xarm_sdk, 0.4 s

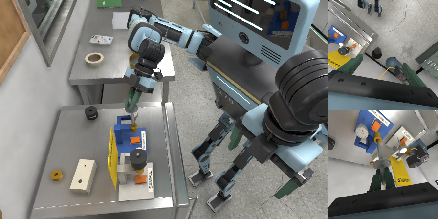R 508 -164 255, 58 20 -79, -33 95 0, 12. L 450 290 461, 0 0 -100, 0 100 0, 110. Base. Camera 722 354 851, -39 -54 -75, -83 55 3
right.set_servo_cartesian([507.7, -164.4, 254.7, 179.7, 38.0, -161.1])
right.set_gripper_position(89)
left.set_servo_cartesian([450.3, 289.7, 460.9, -179.9, 0.1, 180.0])
left.set_gripper_position(850)
base.move(0.0, 0.0, 0.0)

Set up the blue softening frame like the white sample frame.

right.set_servo_cartesian([507.0, -163.5, 196.7, 179.5, 38.0, -161.1])
right.set_gripper_position(3)
left.set_servo_cartesian([450.2, 289.7, 460.9, -179.9, 0.1, 180.0])
base.move(0.0, 0.1, 0.0)
